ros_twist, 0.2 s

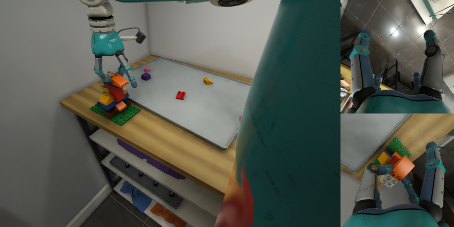R 494 -361 145, 1 -1 -100, 3 100 -1, 25, tips 0 -19 122, 76 0 122, 0 20 122, -83 0 119. L 97 519 185, 0 0 -100, 0 -100 0, 126, tips 0 73 123, 73 0 123, 0 -73 123, -73 0 123. Base. Head -58 40. Camera 119 -71 376, 41 -65 -64, -85 -53 0

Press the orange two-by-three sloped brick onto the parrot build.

right_twist: {linear: {x: 0.001, y: 0.000, z: -0.004}, angular: {x: 0.00, y: 0.00, z: 0.00}}
right_gripper: {position: 0.010}
right_thumb: {thumb_x: 0.000, thumb_y: 0.000, thumb_z: 0.000}
right_index: {index_x: 0.000, index_y: 0.000, index_z: 0.000}
right_middle: {middle_x: 0.000, middle_y: 0.000, middle_z: 0.000}
right_ring: {ring_x: 0.000, ring_y: 0.000, ring_z: 0.000}
left_twist: {linear: {x: 0.002, y: 0.000, z: 0.000}, angular: {x: 0.00, y: 0.00, z: 0.00}}
left_gripper: {position: 0.126}
left_thumb: {thumb_x: 0.000, thumb_y: 0.000, thumb_z: 0.000}
left_index: {index_x: 0.000, index_y: 0.000, index_z: 0.000}
left_middle: {middle_x: 0.000, middle_y: 0.000, middle_z: 0.000}
left_ring: {ring_x: 0.000, ring_y: 0.000, ring_z: 0.000}
cmd_vel: {linear: {x: 0.000, y: 0.000}, angular: {z: 0.00}}
head: {pan: 0.00, tilt: 0.00}
